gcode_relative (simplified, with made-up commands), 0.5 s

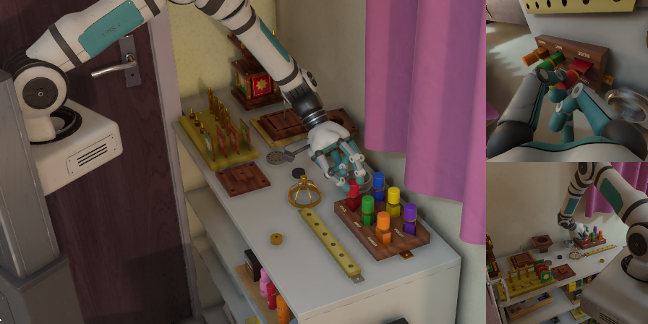R 547 -408 87, -13 -69 -71, 97 4 -23, 20, tips 0 -16 147, -22 7 87, -9 -14 111, -11 18 149, -39 -13 146. Base. Camera -594 -1286 1115, 57 61 -55, 69 -72 -8

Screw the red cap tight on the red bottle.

G91 G1 X2.4 Y0.3 Z-0.1 A0.1 B-0.3 C-15.8 S4.7
